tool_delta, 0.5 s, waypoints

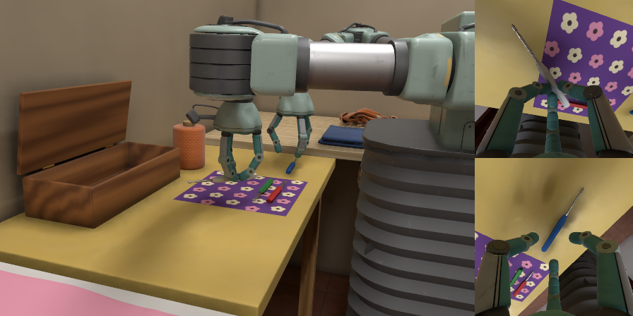R 152 258 1121, 0 100 0, 96 0 -27, 56, tips 0 -36 147, 31 18 146, -31 18 147. L 5 254 861, 0 100 0, -43 0 90, 10, tips 0 15 146, 8 -8 144, -9 -8 144. Base. Camera 316, 1 25 97, 100 -3 0

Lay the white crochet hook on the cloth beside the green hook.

R500500499500500500501t500499499i500500500m500500500 L420564518499500415490t500488494i493508495m508508495 B500500500
